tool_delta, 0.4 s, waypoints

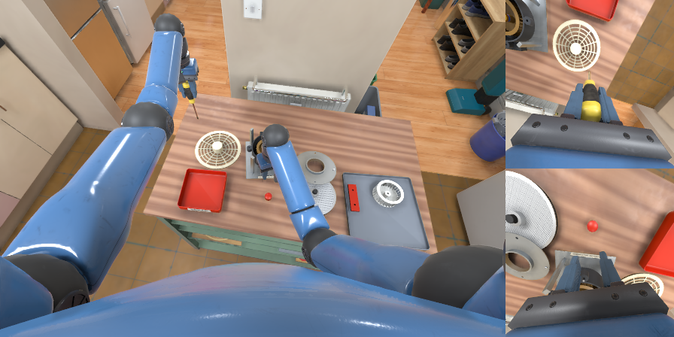R 64 750 399, 0 100 0, -94 0 -33, 36. L -227 583 638, 0 100 0, -100 0 0, 27. Base. Head -1 61. Camera 873, 0 87 49, 100 0 0

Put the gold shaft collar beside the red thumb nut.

R385457484500500507500 L500500500500500500474 B500500500
